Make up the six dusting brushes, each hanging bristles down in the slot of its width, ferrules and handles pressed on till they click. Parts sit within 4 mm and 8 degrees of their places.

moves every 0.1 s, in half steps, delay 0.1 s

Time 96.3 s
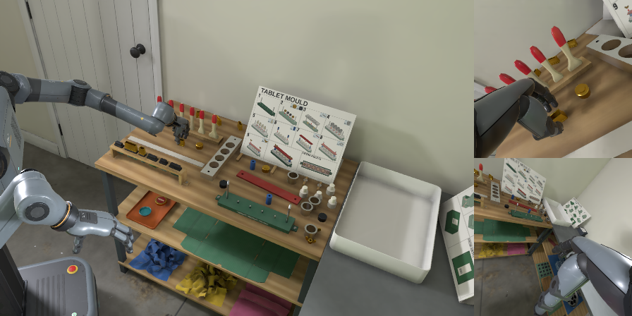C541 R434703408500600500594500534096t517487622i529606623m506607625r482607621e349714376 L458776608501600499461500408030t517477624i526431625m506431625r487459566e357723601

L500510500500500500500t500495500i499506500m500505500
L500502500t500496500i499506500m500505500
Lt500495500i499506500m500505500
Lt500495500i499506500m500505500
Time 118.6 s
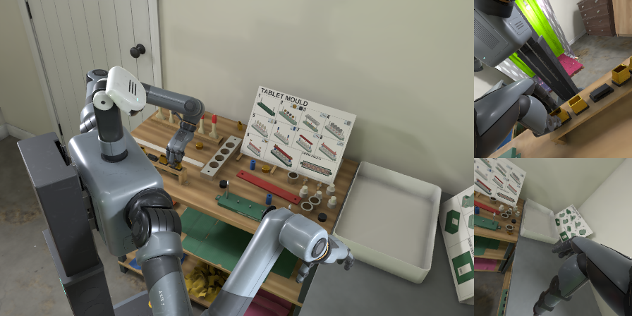C541 R565703399500600500582500557096t517487622i529606623m506607625r482607621e490714347 L457762553495600496543506590007t517468623i524444625m506444624r486457557e389697577

L499532501499498501500t505464483i498521491m500516491
hold
hold
hold
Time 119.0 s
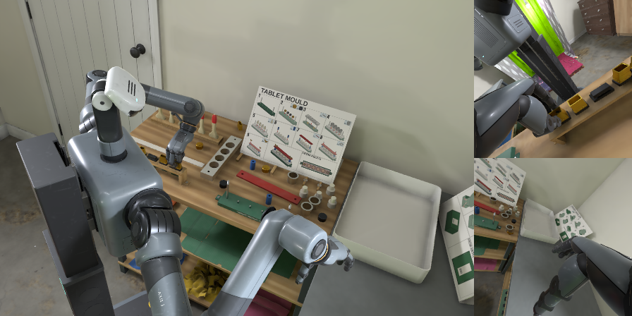C541 R565703398501600500582499557096t517487622i529606623m506607625r482607621e490714347 L457763552495600497543505590007t516468623i524444625m506444623r486457557e389697577

L499516501t502481494i499511496m500508497
L499506501t500501500i500501500m500501500
L499504501i500499500m500499500
L499498501t500501500i500499500m500499500
L500476500501500501500t500501500i500498500m500498500
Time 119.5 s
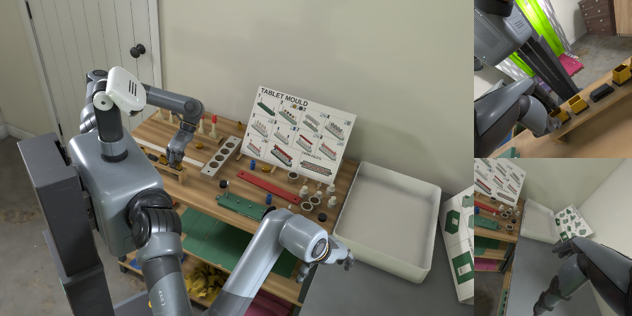C541 R565703399500600500582500557096t517487622i529606623m506607625r482607621e490714347 L457763553495600496543506590011t516470623i524443626m506443624r486457557e389697577

L501448499503500500500t500502499i500498499m500498499e500466500
L504416501t501507500i501489499m500491500r500501504
L507394507501494499500t501510500i501486499m500487501r500501505
L520394526501480499500t501506500i501489500r500501505
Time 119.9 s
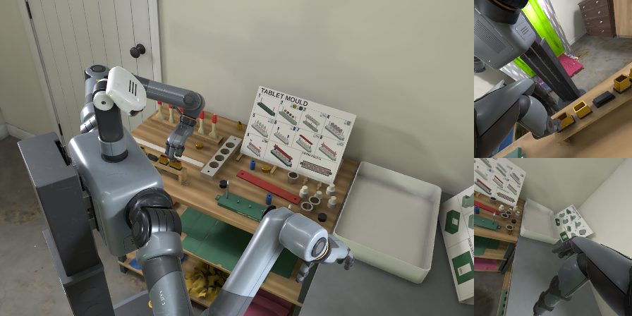C541 R565703399500600500582500557096t517487622i529606623m506607625r482607621e491714347 L457755553495600498543504590015t516472623i525441625m506440623r486457557e389691577

L533412549503464497500t500502500r500501505
L545450569504452496500r500501505
L552488577507444495500r500501504
L553508581507442495500
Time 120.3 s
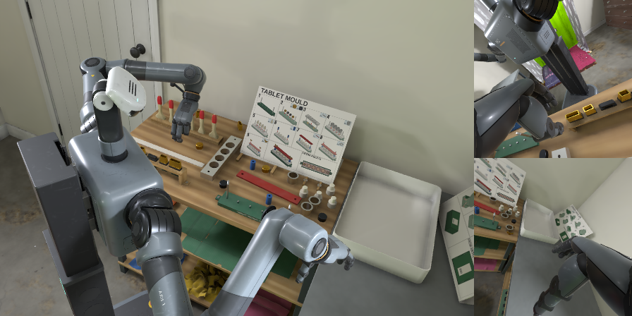C541 R565703399500600500582500557096t517487622i529606623m506607625r482607621e491714347 L464734562498600500520501598034t517479623i526428625m506428625r487459564e388685576

L555512583508440494500
L555514583508440494500
L556514581508440494500e514508505
L557512582510440493500e514508505
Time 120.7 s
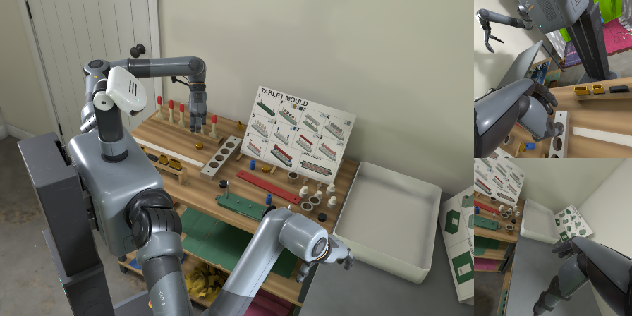C541 R565703399500600500582500557096t517487622i529606623m506607625r482607621e491714347 L476736579500600504477496597034t517479623i526428625m506428625r487460566e390688577

L557512582510440493500e519510506
L555514583508440494500e522510506
L555514583510442493500e522514506
L556512581510442493500e524514506
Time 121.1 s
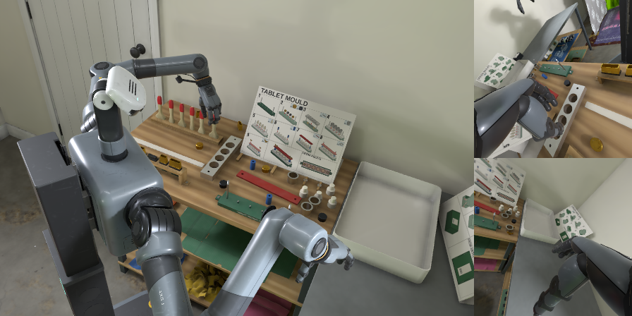C541 R565703399500600500582500557096t517487622i529606623m506607625r482607621e490714347 L489738596501600509438494578034t517479623i526428625m506428625r487460566e395690579

L556514581510440493500
L557514582510440493500
L557514582511440494500
L557512582511440494500
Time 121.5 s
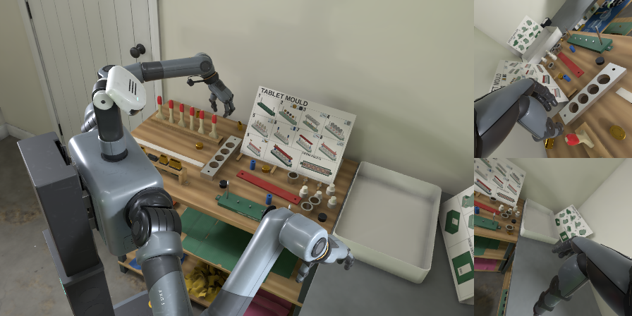C541 R565703399500600500582500557096t517487622i529606623m506607625r482607621e490714347 L499740611501599514413494549034t517479623i526428625m506428625r487460566e402693580

L559512581510440493500
L557514580510440493500
L556522581511442494500
L551550574510448495500
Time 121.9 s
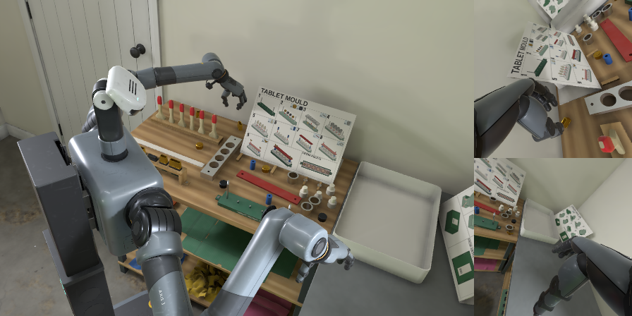C541 R565703399501600500582500557096t517487622i529606623m506607625r482607621e490714347 L513743631497598519400497501034t517479623i526428625m506428625r487460566e414697580

L545580563508454494500
L529604540507470495500e556542483
L514610518504486498500
L503594506
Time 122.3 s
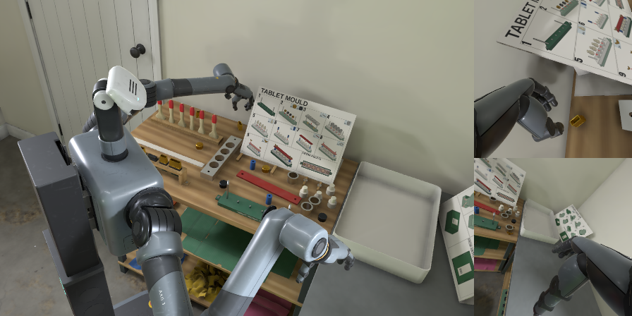C541 R565703399500600500582500557096t517487622i529606623m506607625r482607621e490714347 L522755643494598521404500471034t517479623i526428625m506428625r487460566e429704577

L499568501
L499536501
hold
hold
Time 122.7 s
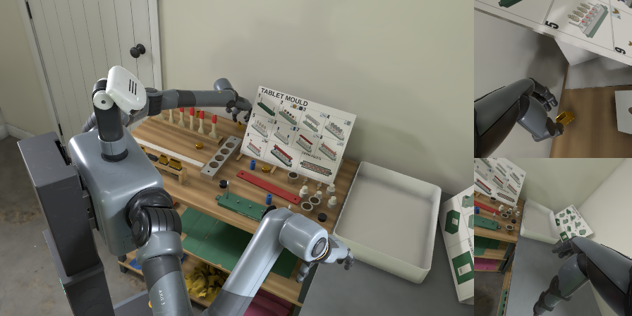C541 R565703399500600500582500557096t517487622i529606623m506607625r482607621e490714347 L523772645493597522405500468034t517479623i526428625m506428625r487460566e433710574

hold
L497520497503512500500t500496500i500505500m500505500
L496536496503520500500
L497536497500516500500t500496500i499505500m500505500
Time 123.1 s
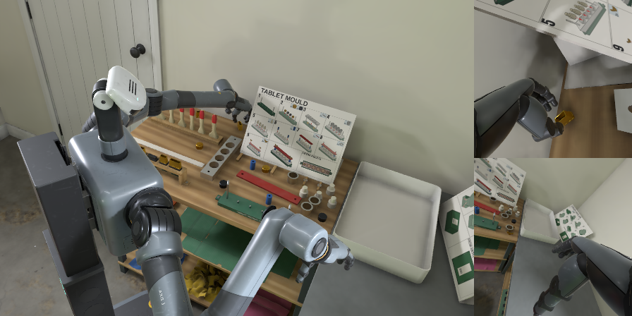C541 R565703399500600500582500557096t517487622i529606623m506607625r482607621e490714347 L523774644494597523404501471032t517478623i526429625m506429625r487460566e433711574

L500522500t500497500i499505500m500505500
L500510500t500497500i499505500m500505500
Lt500497500i499506500m500505500
Lt500496500i499506500m500505500
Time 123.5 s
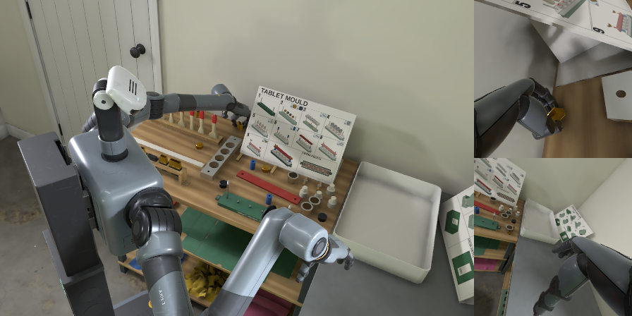C541 R565703399500600500582500557096t517487622i529606623m506607625r482607621e490714347 L523779644496597523403501478022t517474623i525435625m506435625r487460566e435713573

Lt500496500i499506500m500505500
Lt500496500i499506500m500505500
L500496500t500501500m500506500
L500476500t501493498i500505498m500503498
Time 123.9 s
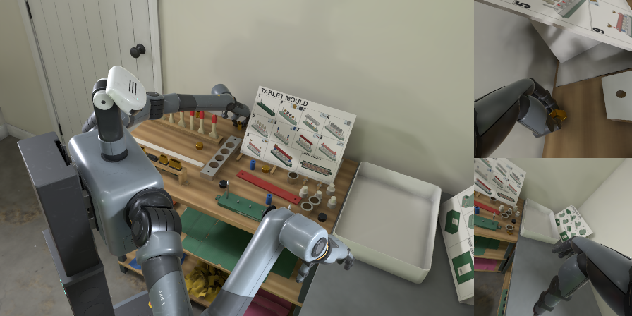C541 R565703399500600500582500557096t517487622i529606623m506607625r482607621e490714347 L523779644496597523403501478012t517470624i524442625m506441625r487460566e435713573

L499448501t502478492i499510495m500509494r500500498
L500414500t504464484i499516492m500513491r500500497
L500388500t505463483i499518492m500515492e471448520
L500376500i498519492m500516492r500500497
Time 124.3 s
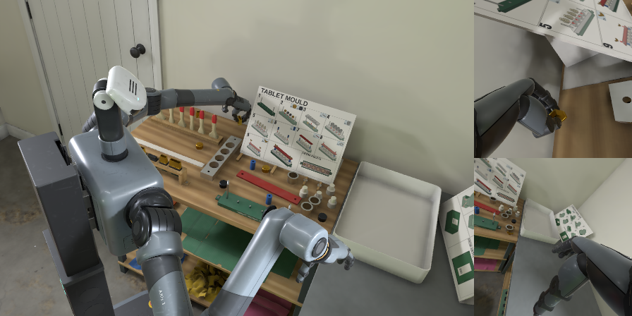C541 R565703399500600500582500557096t517487622i529606623m506607625r482607621e490714347 L523769644496597524403501478008t517468623i524444624m506443624r487460565e431709575

L494374497500502500500r500500497
L472384486497514500500t505466484i498520491m500517491
L445400474497528500500r500500497
L416438461499542499500
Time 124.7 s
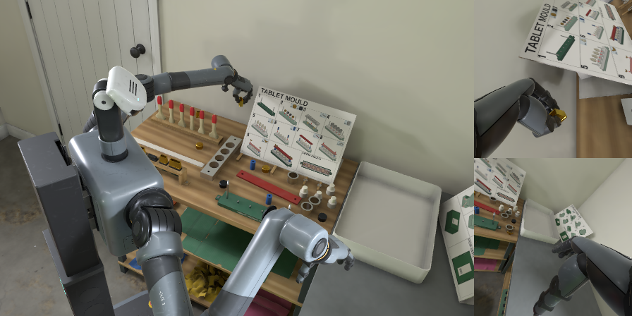C541 R565703399500600500583500557096t517487622i529606623m506607625r482607621e490714347 L521743643497597524402501482007t517467623i524443625m506443624r487460561e424698579

L394478449499554499500
L384502446497560500500r500499498e385472492
L386510444497562500500e399470483
L387514443497562500500e414464478
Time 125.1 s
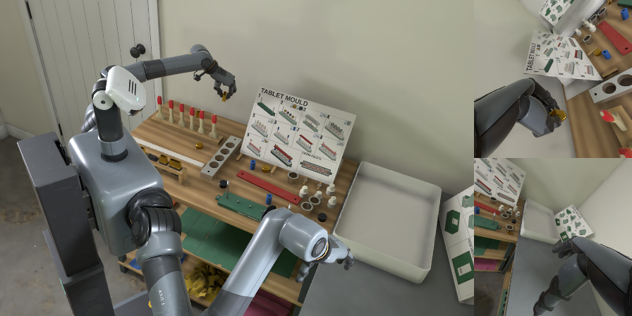C541 R565702399500600500582500557096t517487622i529606623m506607625r482607621e490714347 L500735633506597524402502518007t517467623i524443625m506443624r487459559e400692580

L386516441496562502500r500499499
L384514443496562502500
L383514444497562500500
L383514444496562499500
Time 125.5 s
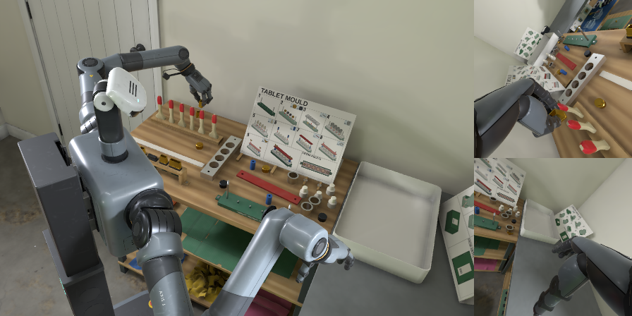C541 R565703399500600500582500557096t517487622i529606623m506607625r482607621e491715347 L476738621515597519420501559007t517467623i524443625m506443624r487458557e383683574

L386514444494562500500
L389514444496562502500
L387516445499562501500
L386516444497562500500
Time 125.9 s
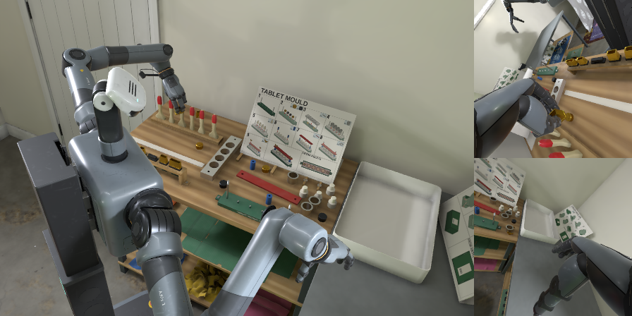C541 R565703399500600500582500557096t517487622i529606623m506607625r482607621e491715347 L452741609522597510454502589007t517467623i524443625m506443624r487458557e375672567

L384514443496560502500
L386514444496560502500
L387516443497562500500
L389516444499562501500e493456466
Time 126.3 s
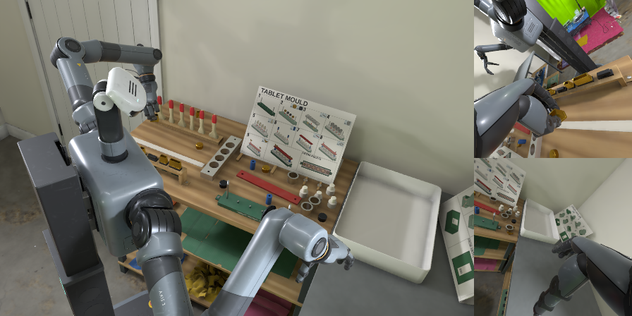C541 R565703399500600500582500557096t517487622i529606623m506607625r482607621e491715347 L430743599524597500491502600007t517467623i524443625m506443624r487458557e373659560

L390516445499560501500e480468465
L405522453497552500500e475486471
L418532460499544501500e472502477
L441542473499532501500e473516488
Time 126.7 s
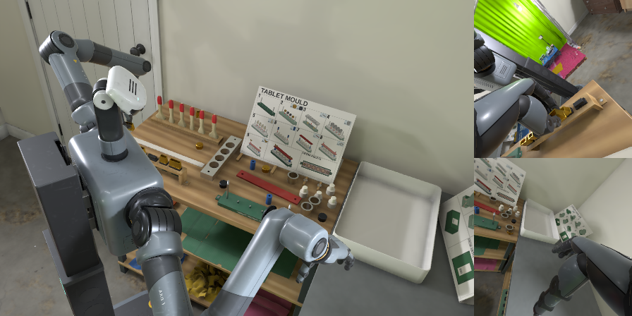C541 R565703399500600500582500557096t517487622i529606623m506607625r482607621e490714347 L407747587522597489534503594007t517467623i524443625m506443624r487458557e369652552

L470550486499516501500e482526505
L491544495499506501500e493524513
L499522499
hold
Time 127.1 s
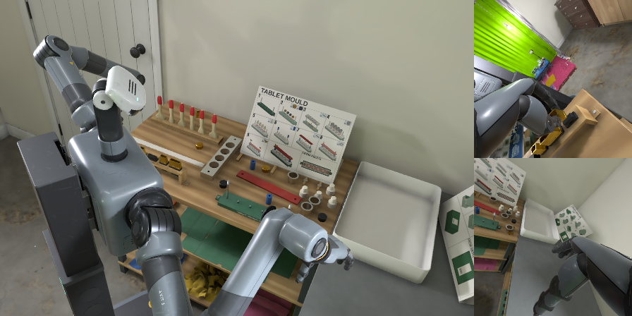C541 R565703399500600500582500557096t517487622i529606623m506607625r482607621e490714347 L397756582519597484552504586007t517467623i524443625m506443624r487458557e365656552

hold
hold
hold
L499510501499490501500
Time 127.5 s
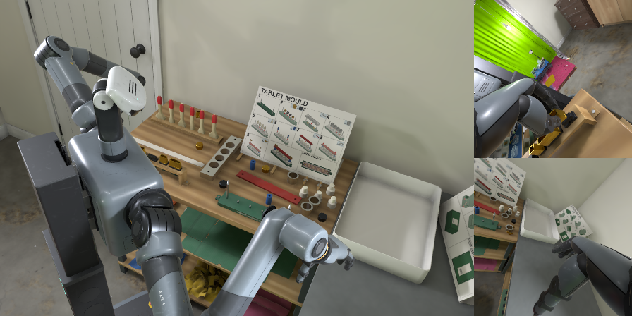C541 R565703399500600500582500557096t517487622i529606623m506607625r482607621e490714347 L397757582519597484552504586007t517467623i524443625m506443624r487458557e365656552

L497518500497482503500
L496516499499486501500
L499510499
L500508500
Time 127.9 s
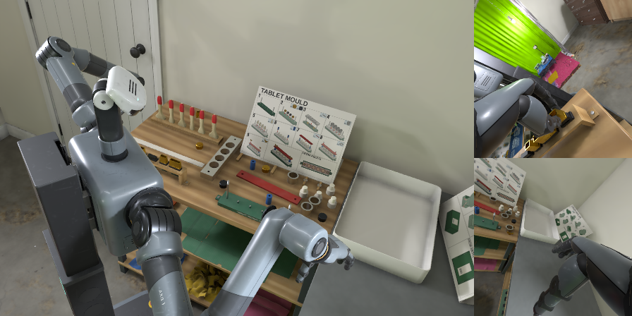C541 R565703399500600500582500557096t517487622i529606623m506607625r482607621e490714347 L396759582519597485545505589007t517467623i524443625m506443624r487458557e366658554

L500508500i498521490r500499499
L500508500
L499510501
L499510501
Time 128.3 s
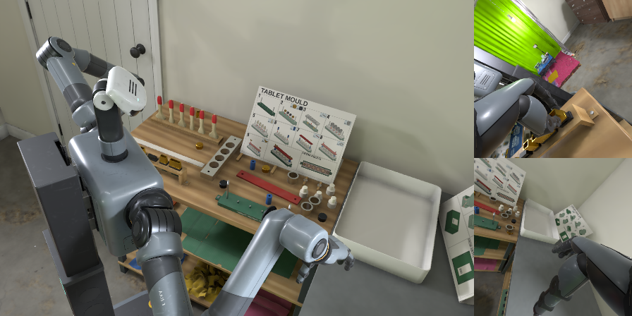C541 R565703398500600500582500557096t517487622i529606623m506607625r482607621e490714347 L396760582519597485544505590007t516467623i524444625m506443624r486457556e366658554

hold
hold
L499500501
L499492501
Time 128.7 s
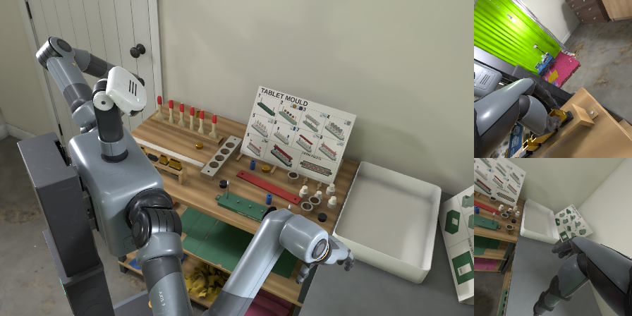C541 R565703398500600500582500557096t517487622i529606623m506607625r482607621e490714347 L396760582519597485544505590007t516467623i524444625m506443624r486457556e366658554

L499488501
L500484500
L501484499
L501486499
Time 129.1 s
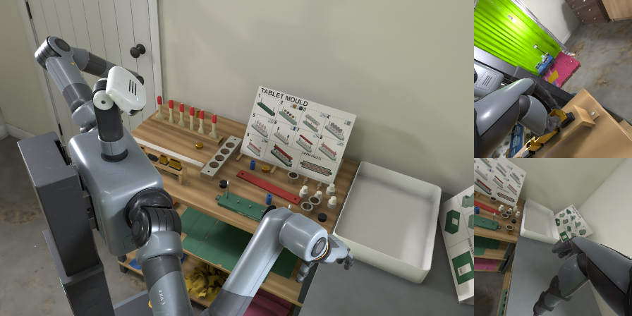C541 R565703399500600500582500557096t517487622i529606623m506607625r482607621e490714347 L396758582519597485544505590007t516467623i524444625m506443624r486457556e366657553

L500496500
L499506501
L500508500
hold
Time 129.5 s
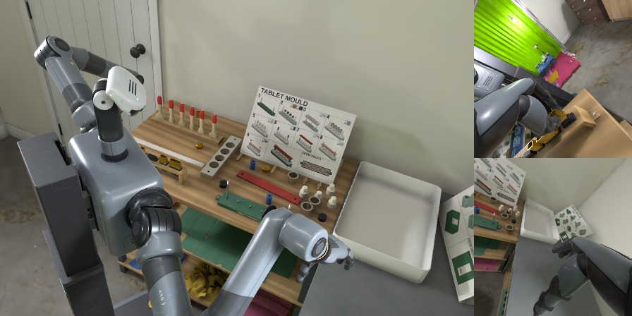C541 R565703399500600500582500557096t517487622i529606623m506607625r482607621e490714347 L396757582519597485544505590007t516467623i524444625m506443624r486457556e365657553

hold
hold
L497506500499502501500
L497512500500502503500
L499512501
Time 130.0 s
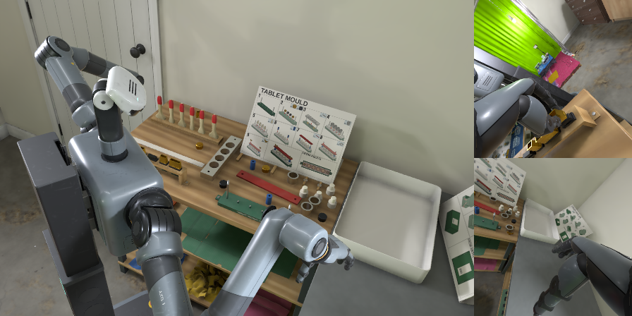C541 R565703399500600500582500557096t517487622i529606623m506607625r482607621e490714347 L396758582519597485544505590007t516467623i524444625m506443624r486457556e366657553

L500510500
L500508500
L499506499
L500506500
